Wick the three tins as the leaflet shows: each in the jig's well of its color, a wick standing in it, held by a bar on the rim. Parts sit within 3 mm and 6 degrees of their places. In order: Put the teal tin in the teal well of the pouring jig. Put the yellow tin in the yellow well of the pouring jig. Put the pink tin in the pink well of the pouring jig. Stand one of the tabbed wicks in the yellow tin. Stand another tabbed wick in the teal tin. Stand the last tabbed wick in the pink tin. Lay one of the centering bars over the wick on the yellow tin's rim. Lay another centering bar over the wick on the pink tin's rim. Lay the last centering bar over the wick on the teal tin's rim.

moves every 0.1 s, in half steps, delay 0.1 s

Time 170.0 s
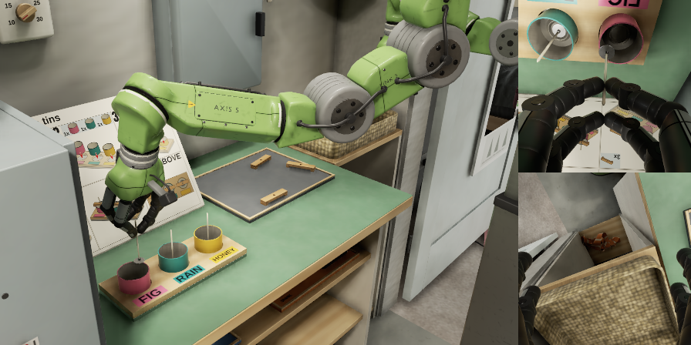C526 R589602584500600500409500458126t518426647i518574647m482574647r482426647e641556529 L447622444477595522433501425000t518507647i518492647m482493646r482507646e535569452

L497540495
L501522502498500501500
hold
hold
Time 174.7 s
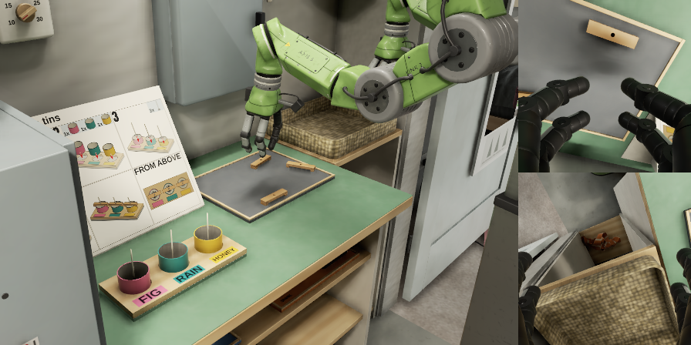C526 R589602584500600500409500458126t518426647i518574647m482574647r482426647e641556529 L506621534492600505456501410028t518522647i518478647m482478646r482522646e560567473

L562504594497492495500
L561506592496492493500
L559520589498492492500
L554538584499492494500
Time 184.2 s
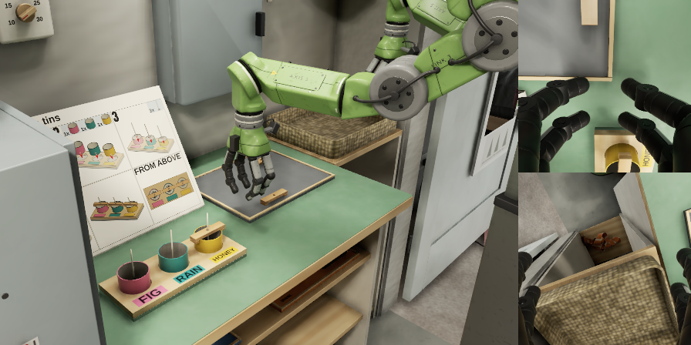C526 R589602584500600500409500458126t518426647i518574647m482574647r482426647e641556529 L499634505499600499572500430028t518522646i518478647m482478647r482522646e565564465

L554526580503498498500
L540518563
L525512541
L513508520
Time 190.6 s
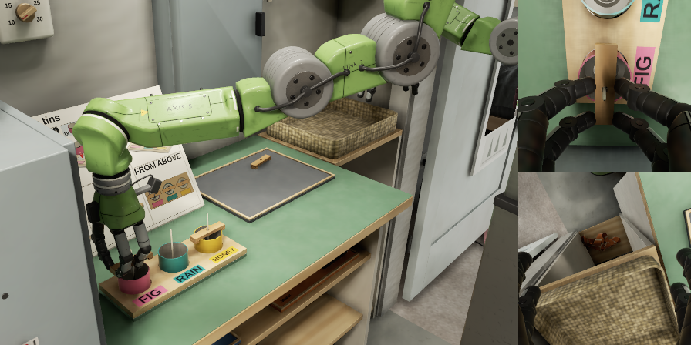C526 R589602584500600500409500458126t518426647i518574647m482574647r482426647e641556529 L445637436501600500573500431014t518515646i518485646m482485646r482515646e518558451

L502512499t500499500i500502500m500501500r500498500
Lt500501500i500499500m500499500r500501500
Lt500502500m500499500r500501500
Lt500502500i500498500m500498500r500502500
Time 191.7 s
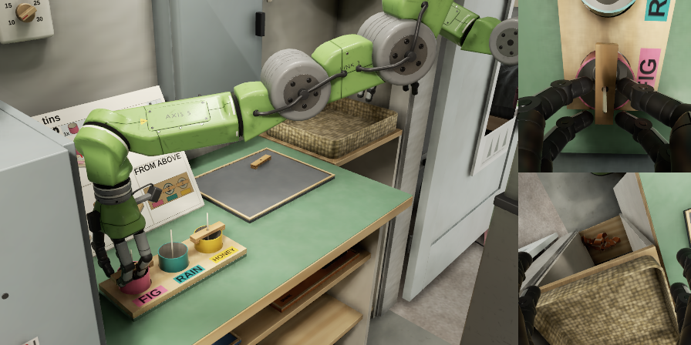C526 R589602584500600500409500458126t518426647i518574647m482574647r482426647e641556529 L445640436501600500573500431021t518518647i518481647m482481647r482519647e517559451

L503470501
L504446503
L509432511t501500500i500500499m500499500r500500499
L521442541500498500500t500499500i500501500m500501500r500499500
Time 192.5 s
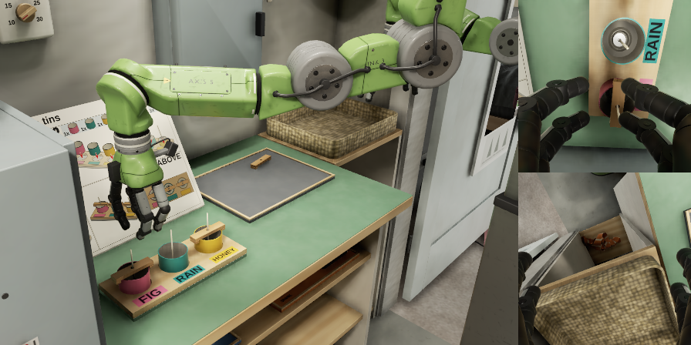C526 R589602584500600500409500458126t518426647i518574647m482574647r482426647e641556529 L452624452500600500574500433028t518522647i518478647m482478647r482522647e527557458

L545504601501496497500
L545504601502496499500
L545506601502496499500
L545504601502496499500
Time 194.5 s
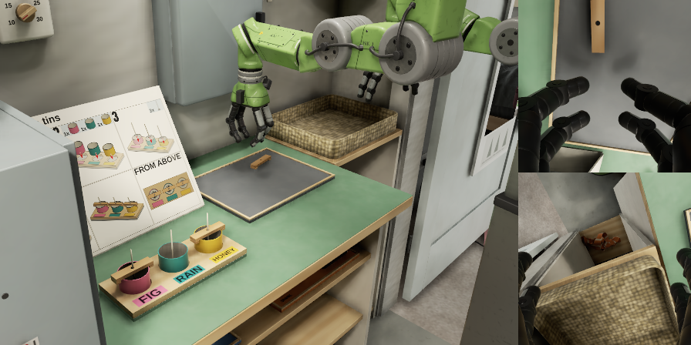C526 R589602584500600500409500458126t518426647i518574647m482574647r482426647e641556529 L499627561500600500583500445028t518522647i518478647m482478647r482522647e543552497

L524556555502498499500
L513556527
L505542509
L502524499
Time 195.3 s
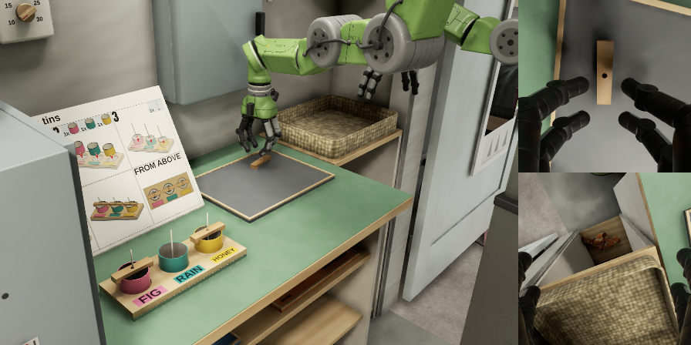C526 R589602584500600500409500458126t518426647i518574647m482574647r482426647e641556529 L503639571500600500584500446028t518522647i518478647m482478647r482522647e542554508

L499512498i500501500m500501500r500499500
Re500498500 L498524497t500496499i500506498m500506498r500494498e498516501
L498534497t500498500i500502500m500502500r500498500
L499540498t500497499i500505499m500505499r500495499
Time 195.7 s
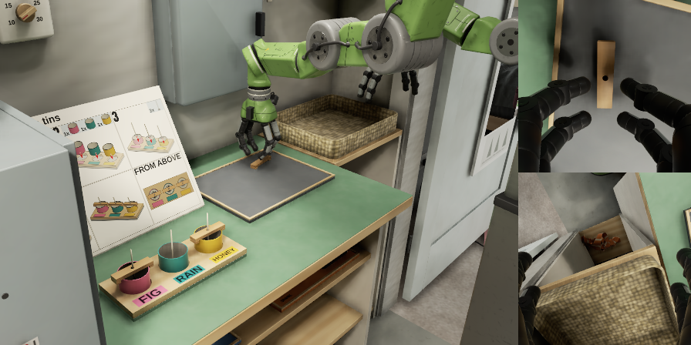C526 R589603584500600500409500458126t518426647i518574647m482574647r482426647e641556529 L503642571500600500584500446023t518520646i518481646m482481646r482519646e541555508

L500536500t500501501i500498501m500498501r500502501
L502526499
L501512497
L501504497i500499500r500501500
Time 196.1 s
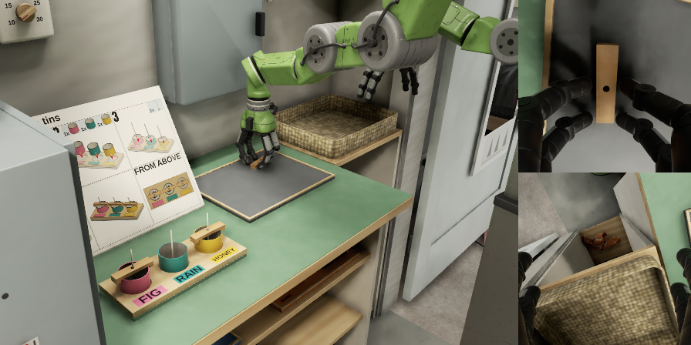C526 R589602584500600500409500458126t518426647i518574647m482574647r482426647e641556529 L503649571500600500584500446024t518520647i518480647m482480647r482520647e540557510

hold
Lt500496500i500503500m500503500r500497500
Lt500494500i500505500m500505500r500495500
Lt500494500i500505500m500505500r500495500
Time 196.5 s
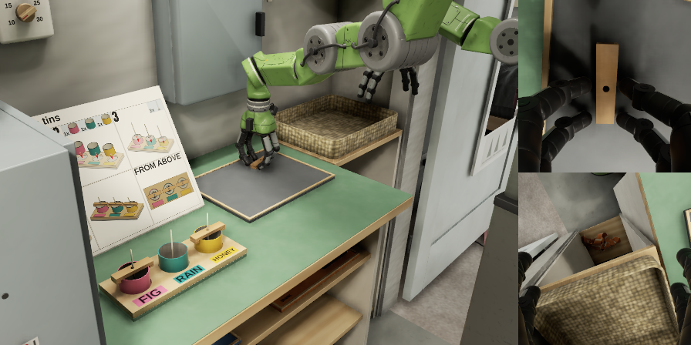C526 R589602584500600500409500458126t518426647i518574647m482574647r482426647e641556529 L503649571500600500584500446022t518519647i518481647m482481647r482519647e540558510

Lt500494500i500505500m500505500r500495500
Lt500499500i500501500m500505500r500495500
Lt500496498i500505498m500504498r500496498
Lt500494497i500509497m500507497r500493497
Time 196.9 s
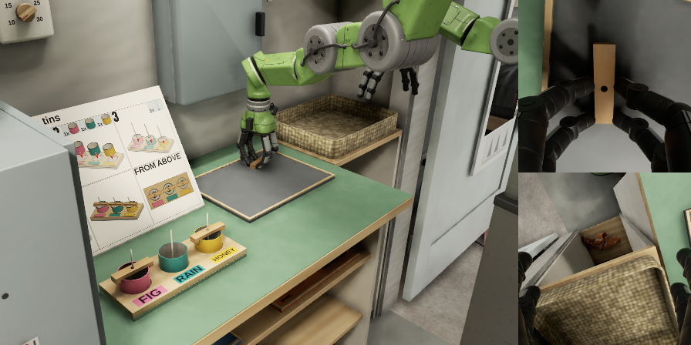C526 R589602584500600500409500458126t518426647i518574647m482574647r482426647e641556529 L503649571500600500584500446016t518515648i518483647m482484647r482515647e540558510

Li500508497
hold
hold
L499486494
L495470482e508502477
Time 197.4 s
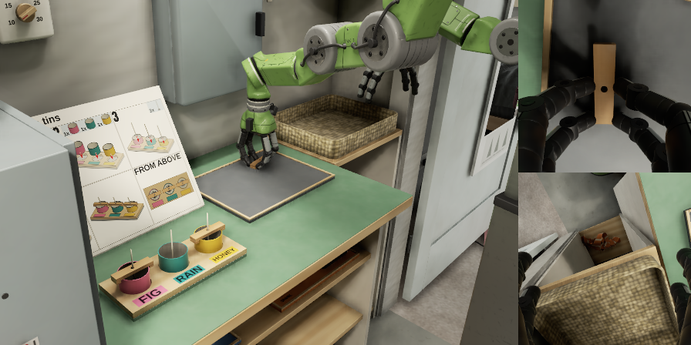C526 R589602584500600500409500458126t518426647i518574647m482574647r482426647e641556529 L503649571500600500584500446014t518514647i518484647m482485647r482515646e540558510

L485468453500502500500e511512455
L476476424500504500500e511520439
L471482406500506500500
L467484399500506500500
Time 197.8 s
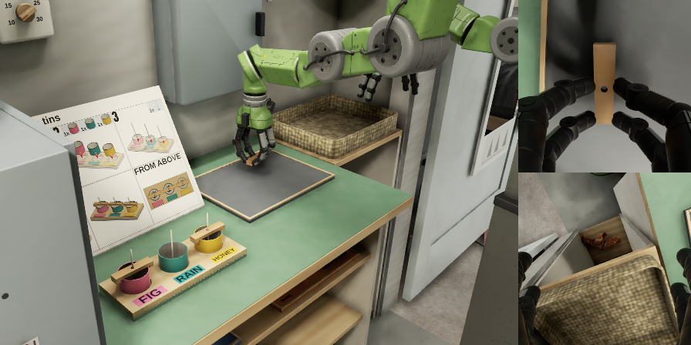C526 R589602584500600500409500458126t518426647i518574647m482574647r482426647e641555529 L499642562499600501583501445014t518514647i518484647m482485647r482515646e543560501

L466484398
L465484400497504499500
L465486400497506499500
L464486399498506501500
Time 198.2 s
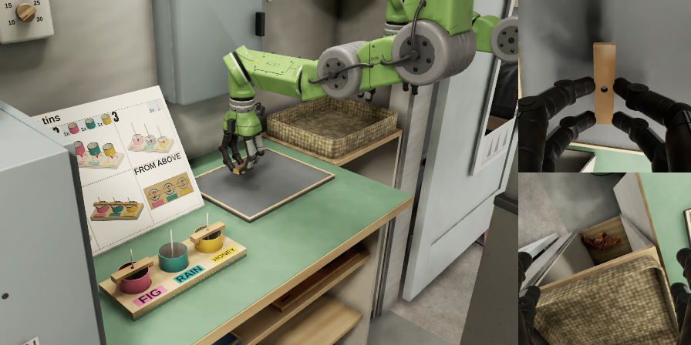C526 R589602584500600500409500458126t518426647i518574647m482574647r482426647e641555529 L492638541500600501581501442014t518514647i518484647m482485647r482515646e546563486

L465484396498506501500
L467484399
L467484399497504499500
L465486400497506499500
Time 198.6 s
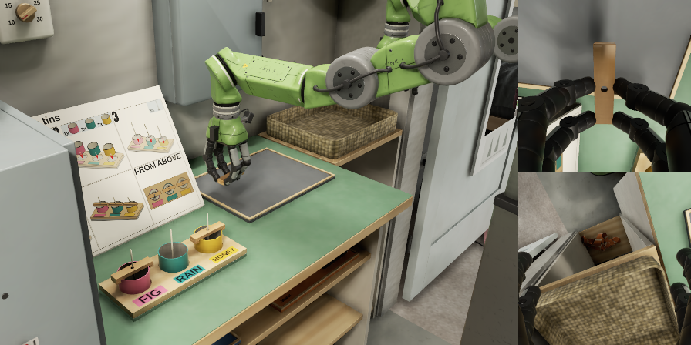C526 R589602584500600500409500458126t518426647i518574647m482574647r482426647e641555529 L484635519499600501579501439014t518514647i518484647m482485647r482515646e548563476

L464484399498506501500
L466484398498506501500
L467484399
L465484400498504501500
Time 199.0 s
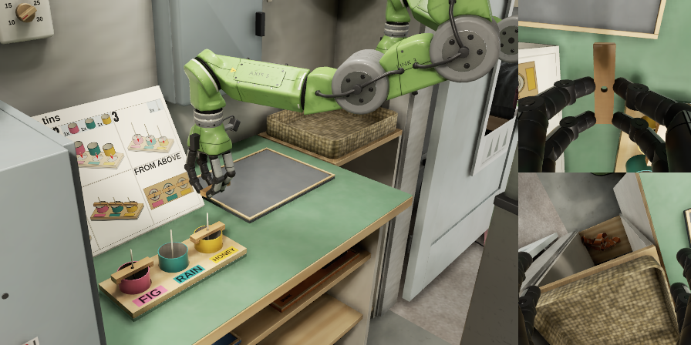C526 R589602584500600500409500458126t518426647i518574647m482574647r482426647e641555529 L476631497500600501576501435014t518514647i518484647m482485647r482515646e549563470

L465484400498506501500
L465484400498506501500
L464484399498504501500
L465484400498504501500
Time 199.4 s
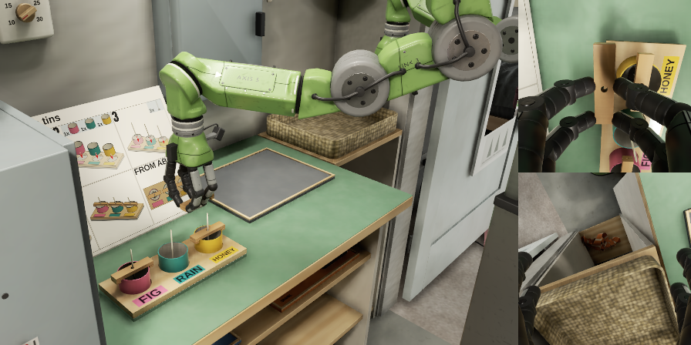C526 R589602584500600500409500458126t518426647i518574647m482574647r482426647e641555529 L469627476499600501574501432014t518514647i518484647m482485647r482515646e545562465

L468488406498504501500
L472494417498504501500
L481508446
L493522474
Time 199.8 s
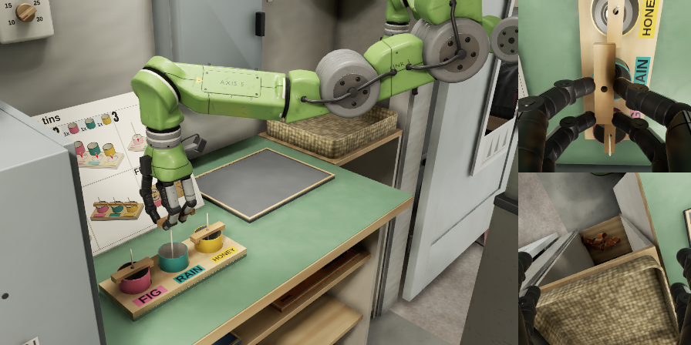C526 R589602584500600500409500458126t518426647i518574647m482574647r482426647e641555529 L461624455499600501571501430014t518514647i518484647m482485647r482515646e539561460

L498518492
hold
L503500501500502500500
hold
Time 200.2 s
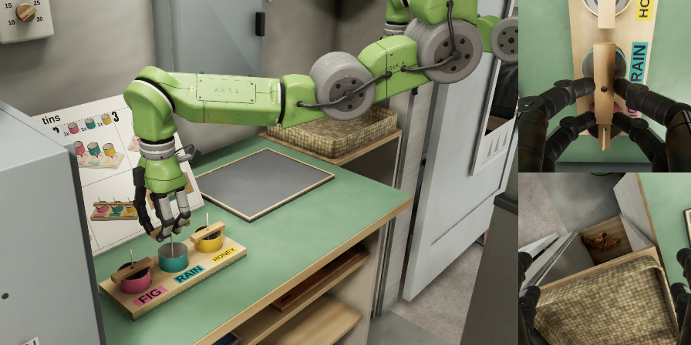C526 R589602584500600500409500458126t518426647i518574647m482574647r482426647e641555529 L460627452499600500571501430014t518514647i518484647m482485647r482515646e537562459

L502502499500500500500
hold
L500510500
L501518502498498501500
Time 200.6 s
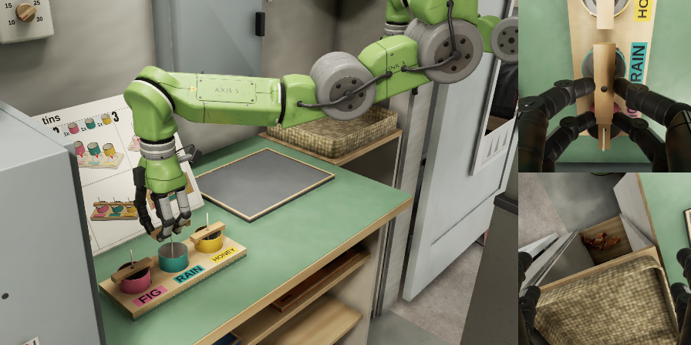C526 R589602584500600500409500458126t518426647i518574647m482574647r482426647e641555529 L460627452499600500571501429014t518514647i518484647m482485647r482515646e537562459

L501524502
L500526500
L502534499
L503542498
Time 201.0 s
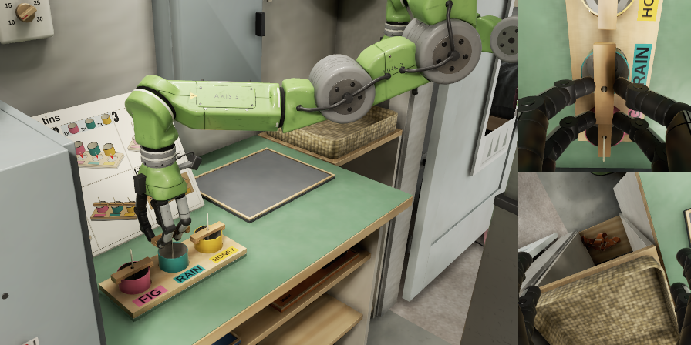C526 R589602584500600500409500458126t518426647i518574647m482574647r482426647e641555529 L460632452499600499571500430014t518514647i518484647m482485647r482515646e537563459

L503536498
L502522499t500497499i500506498m500505498r500495498
L500512500t500499499i500502499m500502499r500498499
L503506501t500501500i500499500m500499500r500501500
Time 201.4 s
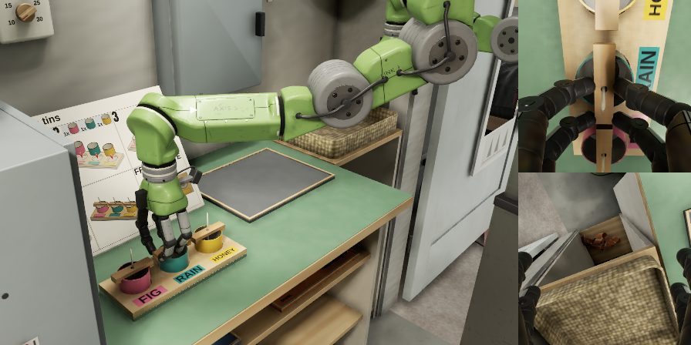C526 R589602584500600500409500458126t518426647i518574647m482574647r482426647e641555529 L460639452499600500571500430014t518514647i518484647m482485647r482515646e537565459

Lt500501500i500498500m500499500r500501500
Lt500502500i500498500m500498500r500502500
Lt500502500i500498500m500497500r500503500
Lt500503500i500498500
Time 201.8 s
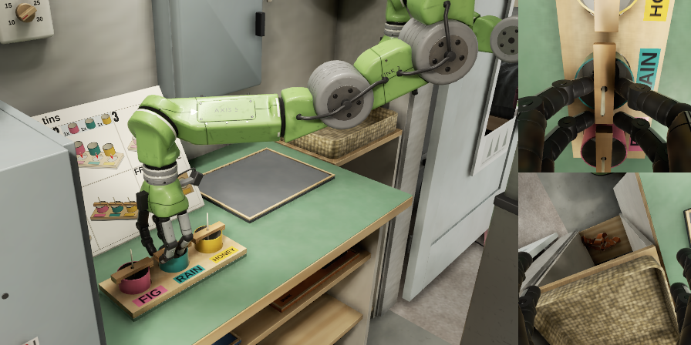C526 R589602584500600500409500458126t518426647i518574647m482574647r482426647e641555529 L460639452499600499571500430018t518516647i518482647m482483647r482517647e537565459

Li500499500m500499500
hold
hold
L502486499t500502500i500498500m500498500r500502500e502504499
L502468499
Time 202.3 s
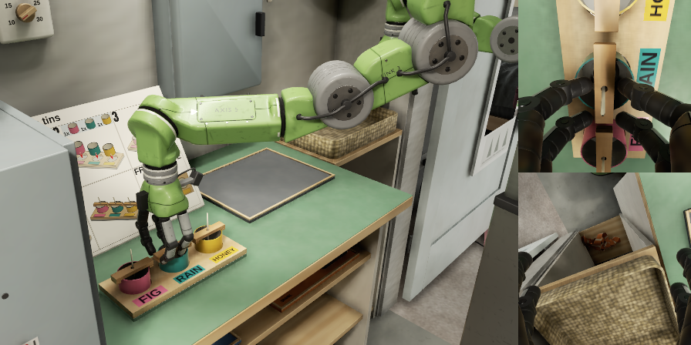C526 R589602584500600500409500458126t518426647i518574647m482574647r482426647e641555529 L460639452499600499571500430022t518519647i518481647m482481647r482519647e537565459

L502442499t500507500i500493500m500492500r500507500
L502420499t500510500i500490500m500490500r500510500
L502408499502500499500
L500408500
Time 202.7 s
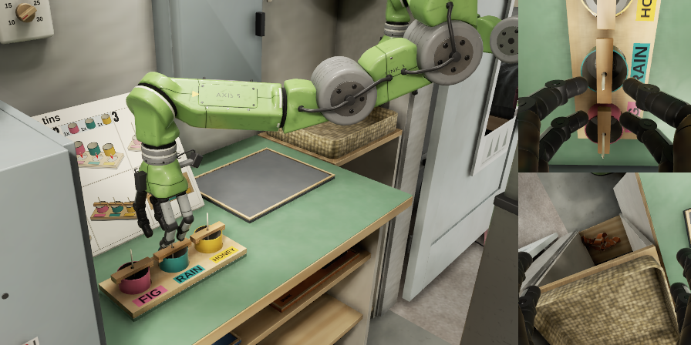C526 R589602584500600500409500458126t518426647i518574647m482574647r482426647e641555529 L460627452498600499571501430035t518526647i518475647m482475647r482525647e538563459

L499428498
L502454499
L502478499
hold
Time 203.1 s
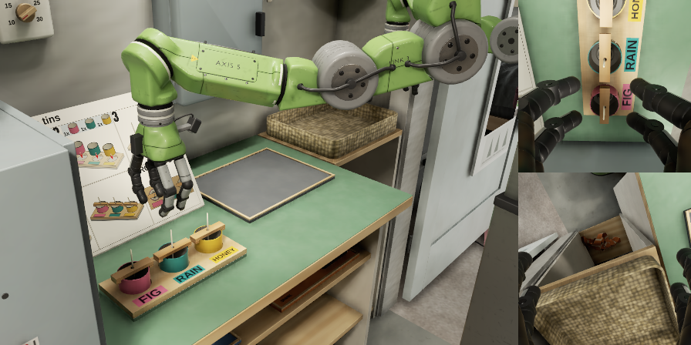C526 R589602584500600500409500458126t518426647i518574647m482574647r482426647e641555529 L460612452499600500571501430044t518530647i518470647m482470647r482530647e538556459

hold
hold
hold
hold
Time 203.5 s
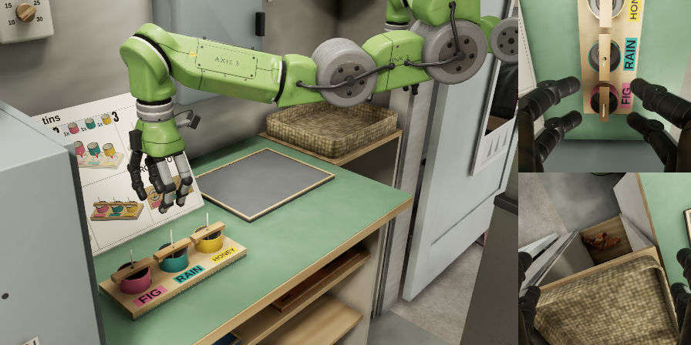C526 R589602584500600500409500458126t518426647i518574647m482574647r482426647e641555529 L460611452499600500571501430044t518530647i518470647m482470647r482530647e537556459

hold
hold
hold
hold
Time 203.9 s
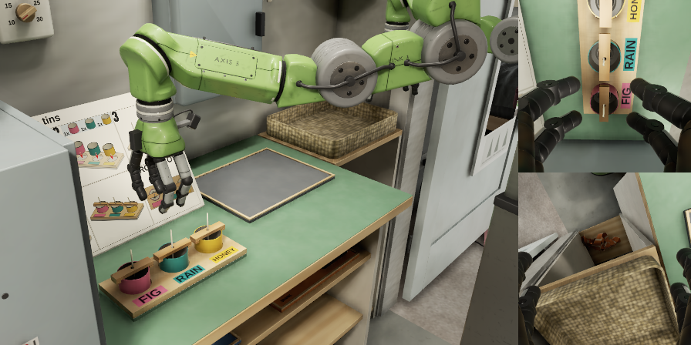C526 R589602584500600500409500458126t518426647i518574647m482574647r482426647e641555529 L460611452499600500571501430044t518530647i518470647m482470647r482530647e537556459

hold
hold
hold
hold
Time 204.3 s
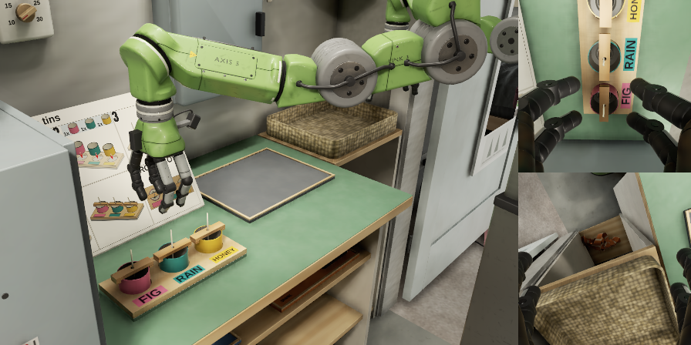C526 R589602584500600500409500458126t518426647i518574647m482574647r482426647e641555529 L460611452499600500571501430044t518530647i518470647m482470647r482530647e537556459

done
